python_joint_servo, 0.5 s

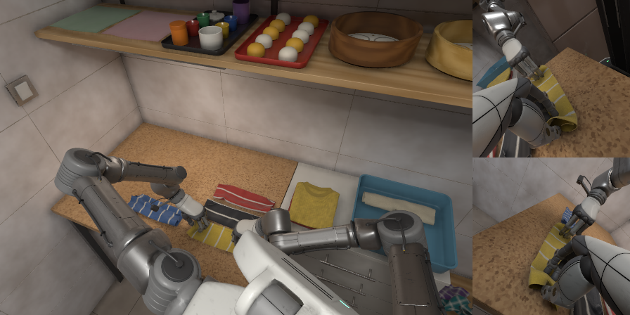R joints 81 12 -101 101 51 -29 32, 426 251 817, 0 6 -100, -6 100 6, 17, tips 16 33 133, 25 68 136, 6 64 135, -11 45 65. L joints 71 94 -108 107 149 -43 -103, 414 454 816, 0 -5 -100, -7 100 -5, 14, tips 16 -37 134, 25 -67 135, 7 -67 135, -11 -44 70. Torso joints 711. Base. Camera -53 -28 1806, 62 37 -69, 46 -88 -5
right.servo_j([1.414, 0.208, -1.755, 1.767, 0.894, -0.503, 0.563])
right.gripper.move(0.017)
right.move_thumb(0.016, 0.033, 0.133)
right.move_index(0.025, 0.068, 0.136)
right.move_middle(0.006, 0.064, 0.135)
right.move_ring(-0.011, 0.045, 0.065)
left.servo_j([1.246, 1.634, -1.886, 1.862, 2.592, -0.742, -1.799])
left.gripper.move(0.014)
left.move_thumb(0.016, -0.037, 0.134)
left.move_index(0.025, -0.067, 0.135)
left.move_middle(0.007, -0.067, 0.135)
left.move_ring(-0.011, -0.044, 0.070)
torso.move(0.711)
base.move(0.000, 0.000, 0.000)

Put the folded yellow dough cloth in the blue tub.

right.servo_j([1.414, 0.204, -1.758, 1.762, 0.897, -0.504, 0.561])
right.gripper.move(0.000)
right.move_thumb(0.017, 0.049, 0.130)
right.move_index(0.024, 0.055, 0.133)
right.move_middle(0.007, 0.055, 0.133)
right.move_ring(-0.011, 0.044, 0.065)
left.servo_j([1.244, 1.631, -1.887, 1.863, 2.589, -0.739, -1.799])
left.gripper.move(0.000)
left.move_thumb(0.017, -0.051, 0.129)
left.move_index(0.024, -0.058, 0.133)
left.move_middle(0.007, -0.059, 0.132)
left.move_ring(-0.011, -0.044, 0.065)
